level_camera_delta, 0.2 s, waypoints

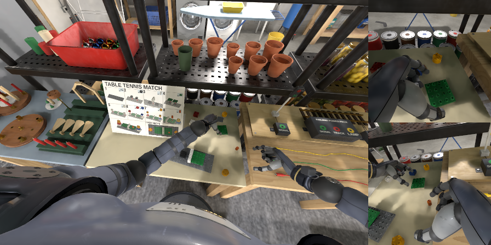R 315 570 199, -70 69 18, 25 0 97, 52, tips 15 1 124, 15 93 125, 6 43 74, -10 40 66, -21 39 60. L 197 642 412, 65 76 -1, 0 -1 -100, 54, tips 15 0 124, 15 -94 126, 6 -44 75, -10 -40 66, -21 -39 60. Camera 1456, 0 83 56, 100 0 0

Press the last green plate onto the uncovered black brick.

R485490484501500502499t500500500i500500500m500500500r500500500l500500500 L505508502500500500499t500500501i500500500m500500500r500499499l500499500
